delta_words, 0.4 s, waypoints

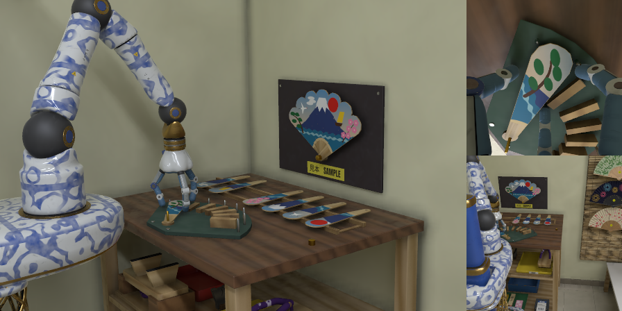R -163 444 1649, 1 100 4, 99 -1 -13, 83, tips 0 -45 146, 44 28 147, -44 27 147. Base. Camera 473, -1 19 98, 100 3 0

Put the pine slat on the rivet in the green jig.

R up 17 tipaway 0 open 3t500497500i508498500m502497500 B500500500
